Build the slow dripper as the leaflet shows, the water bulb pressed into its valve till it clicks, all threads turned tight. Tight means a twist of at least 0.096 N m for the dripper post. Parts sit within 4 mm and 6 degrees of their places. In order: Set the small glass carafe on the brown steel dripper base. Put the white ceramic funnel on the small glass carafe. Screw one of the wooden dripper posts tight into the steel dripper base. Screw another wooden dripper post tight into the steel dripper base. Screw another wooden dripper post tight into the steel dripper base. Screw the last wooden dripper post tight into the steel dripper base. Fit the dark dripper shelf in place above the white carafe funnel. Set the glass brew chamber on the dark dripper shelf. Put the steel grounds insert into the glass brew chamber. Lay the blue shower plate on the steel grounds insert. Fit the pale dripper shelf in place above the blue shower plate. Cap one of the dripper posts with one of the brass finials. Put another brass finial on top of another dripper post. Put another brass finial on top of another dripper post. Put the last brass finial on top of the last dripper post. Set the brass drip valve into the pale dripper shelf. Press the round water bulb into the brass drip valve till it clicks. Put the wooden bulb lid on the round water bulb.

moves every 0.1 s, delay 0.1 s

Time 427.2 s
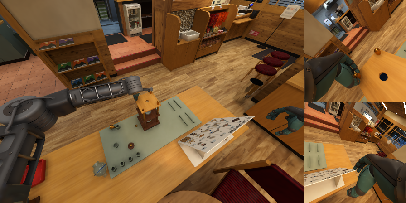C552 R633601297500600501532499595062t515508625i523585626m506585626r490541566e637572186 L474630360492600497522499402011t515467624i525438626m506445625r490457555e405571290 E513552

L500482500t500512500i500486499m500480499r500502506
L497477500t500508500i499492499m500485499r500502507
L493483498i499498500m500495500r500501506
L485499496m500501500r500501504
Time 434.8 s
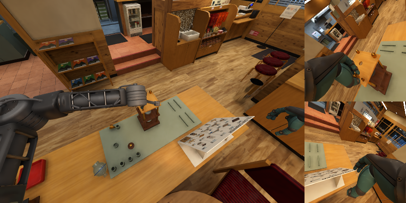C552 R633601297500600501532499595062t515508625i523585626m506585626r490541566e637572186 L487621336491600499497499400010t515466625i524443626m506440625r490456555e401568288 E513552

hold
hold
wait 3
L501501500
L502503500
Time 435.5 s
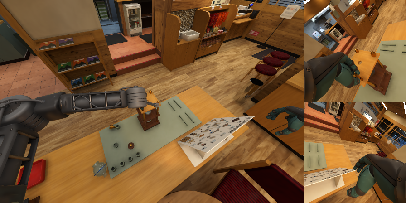C552 R633601297500600501532499595062t515508625i523585626m506585626r490541566e637572186 L487623336491600500497499400010t515466625i524443626m506440625r490456555e401569288 E513552

L502505499
L502505499
L501505500
L500505500
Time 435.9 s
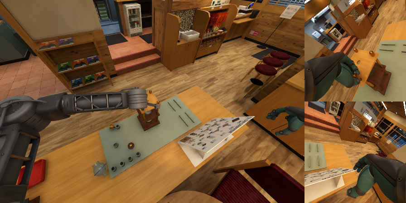C552 R633601297500600501532499595062t515508625i523585626m506585626r490541566e637572186 L488624336491600500497499400010t515466625i524443626m506440625r490456555e402570289 E513552

L500506500
L500506500
L500506500
L500505500
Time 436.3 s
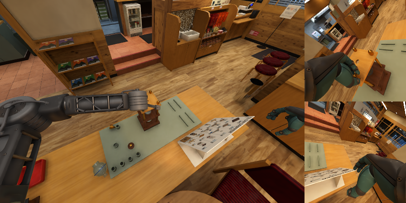C552 R633601297500600501532499595062t515508625i523585626m506585626r490541566e637572186 L488627336491600500497499400010t515466625i524443626m506440625r490456555e402571289 E513552

L500505500
L500505500
L500504500
hold
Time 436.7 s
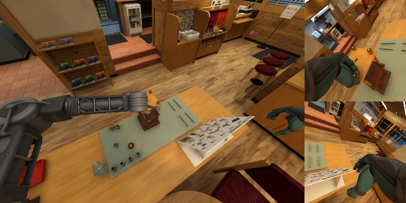C552 R633601297500600501532499595062t515508625i523585626m506585626r490541566e637572186 L488629336491600500497499400010t515466625i524443625m506440625r490456555e402572289 E513552

hold
Lt501493498i499504499m500502499
Lt500498500i500501500m500501500
Lt500501500i500499500m500499500
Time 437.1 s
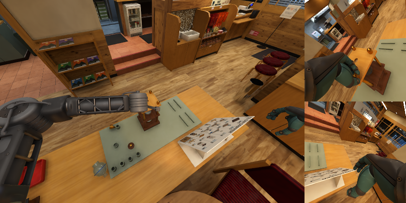C552 R633601297500600501532499595062t515508625i523585626m506585626r490541566e637572186 L488629336491600500497499400010t515466625i524443625m506440625r490456555e402572289 E513552

L500499500t500503500i500497500m500497500
L500489500t500505500i500495500m500495500e501492500
L499478500t500516499i501481499m500482500r500502504e498488499
L494477501t501519499i500478499m500479500r500501505e494490497
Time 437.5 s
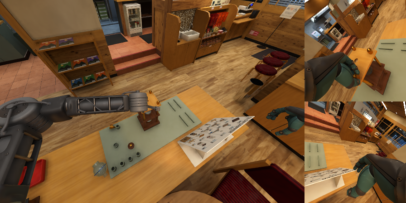C552 R633601297500600501532499595062t515508625i523585626m506585626r490541566e637572186 L488628336491600500497499400016t514469625i524440626m506436625r490456555e402571289 E513552

L487487500500500499500i499484500m500487500r500501505e488494494
L474501500500499497500t500507500r500501505
L462513500500499496500r500501505
L453520500500498495500r500502504
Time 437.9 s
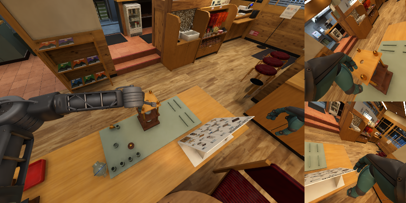C552 R633601297500600501532499595062t515508625i523585626m506585626r490541566e637572186 L482622336493600500497500400054t515487624i524419625m506418625r490458562e396569286 E513552

L451522500500498494500
L450525500500498494500
L451527501500498494500e465507466
L453530501500498494500
